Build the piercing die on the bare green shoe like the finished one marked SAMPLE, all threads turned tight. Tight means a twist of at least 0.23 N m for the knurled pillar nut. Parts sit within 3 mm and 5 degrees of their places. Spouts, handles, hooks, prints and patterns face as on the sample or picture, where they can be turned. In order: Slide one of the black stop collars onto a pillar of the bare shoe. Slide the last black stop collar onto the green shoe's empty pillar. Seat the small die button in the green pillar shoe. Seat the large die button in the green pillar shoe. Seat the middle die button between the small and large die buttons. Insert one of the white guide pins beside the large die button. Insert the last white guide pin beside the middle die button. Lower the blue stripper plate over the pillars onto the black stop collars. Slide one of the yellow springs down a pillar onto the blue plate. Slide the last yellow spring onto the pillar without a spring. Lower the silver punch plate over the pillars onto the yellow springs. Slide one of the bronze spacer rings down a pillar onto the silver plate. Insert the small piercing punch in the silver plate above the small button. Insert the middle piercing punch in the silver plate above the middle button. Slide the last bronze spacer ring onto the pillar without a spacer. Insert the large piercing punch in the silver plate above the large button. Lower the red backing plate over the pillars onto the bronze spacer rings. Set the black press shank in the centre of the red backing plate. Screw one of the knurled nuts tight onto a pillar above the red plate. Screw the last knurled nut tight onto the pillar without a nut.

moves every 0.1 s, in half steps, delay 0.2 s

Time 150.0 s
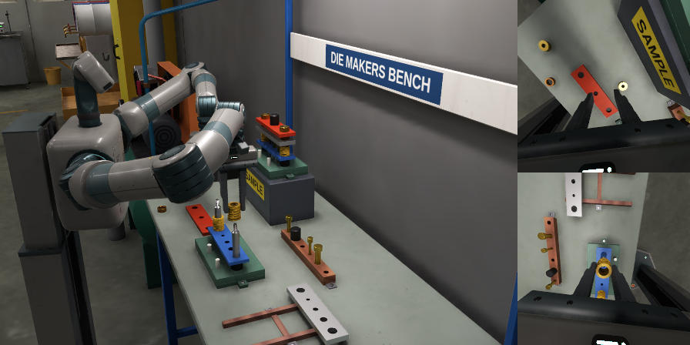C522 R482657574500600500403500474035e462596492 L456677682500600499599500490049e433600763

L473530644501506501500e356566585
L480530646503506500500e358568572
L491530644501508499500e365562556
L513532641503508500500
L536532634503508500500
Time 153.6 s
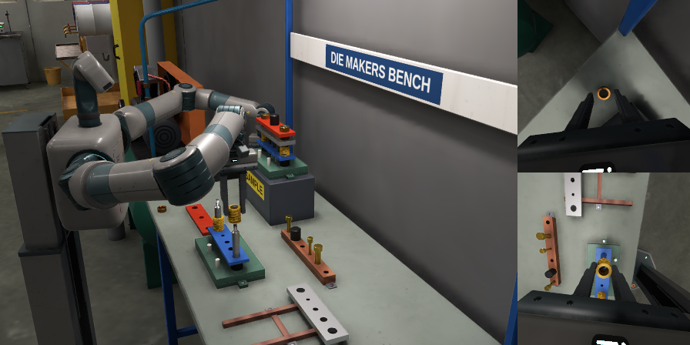C522 R482658574500600500403500474035e462597491 L506703756500600500596500473049e423621774

R497518500
R497528500
R497534500 L499498499
R499538499
R499542499
R497550497
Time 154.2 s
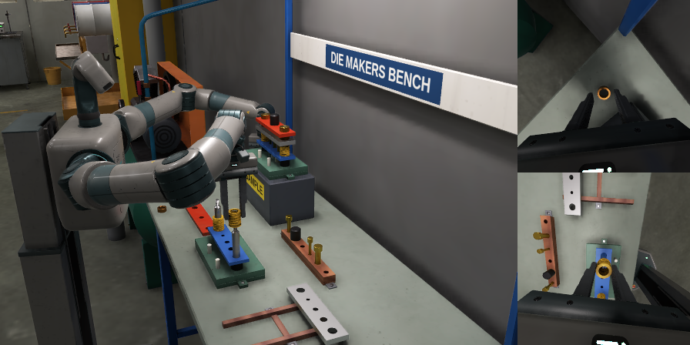C522 R482663574500600500403500474035e463600491 L506703756500600500596500473049e423621774

R496560498
R496570498e510534499
R499578499e511536501
R499574499
R499564499
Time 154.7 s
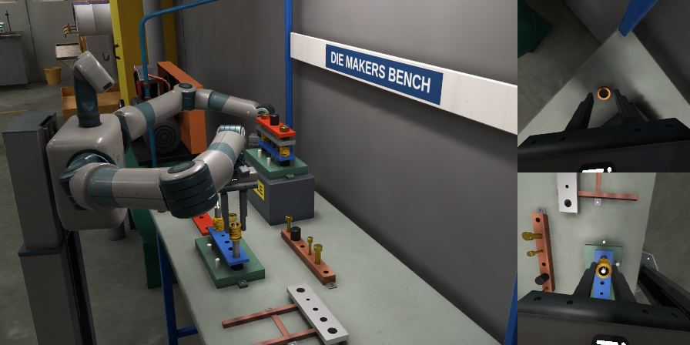C522 R482673574500600500403500474035e464605491 L506703756500600500596500473049e423621774

R497546497
R497530497
hold
hold
R497500500
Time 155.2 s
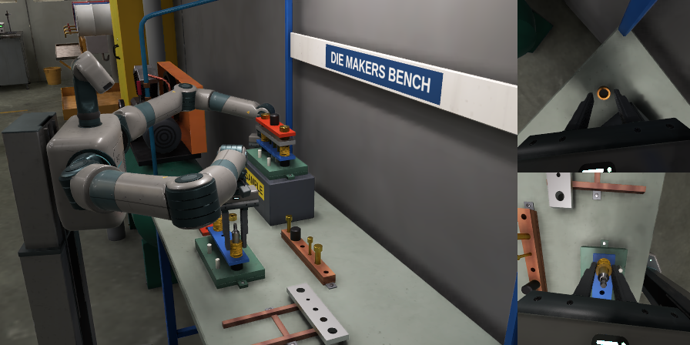C522 R482686574500600500403500474035e466612491 L506703756500600500596500473049e423621774

hold
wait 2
R499500499500500500510
hold
R499500499
hold
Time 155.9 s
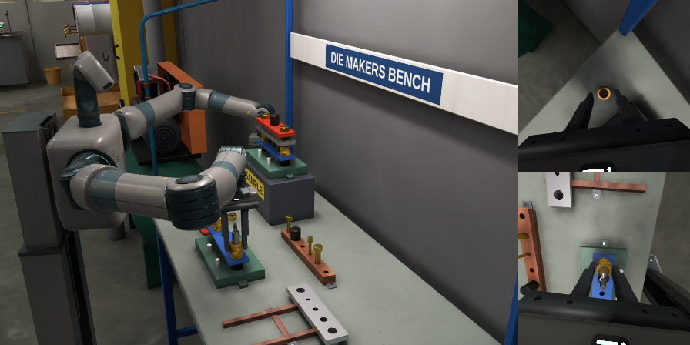C522 R482687574500600500403500474045e466612491 L506703756500600500596500473049e423621774

R499492499
R499482499
R500460494
R501434486
R508426464500500500530
R517438429500498500500e448484450
